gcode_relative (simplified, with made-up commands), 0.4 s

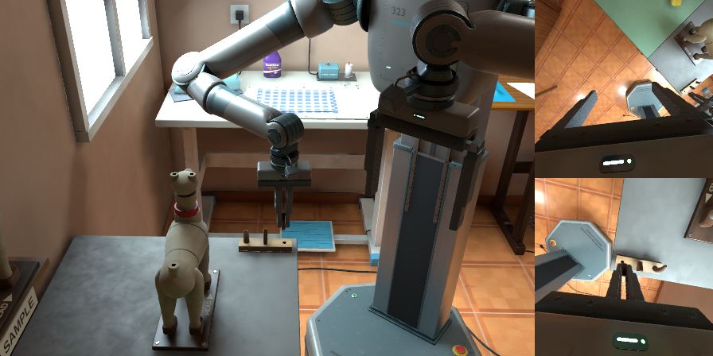R 360 -194 92, 0 0 -100, 65 -76 0, 9. L 596 232 458, 0 0 -100, 0 -100 0, 128. Base. Camera 1258 498 920, -66 -54 -52, -64 77 0

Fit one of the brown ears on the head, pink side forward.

T1 G91 G1 X41.1 Y-15.6 Z86.4 A0.2 B0.0 C13.9 S0.0
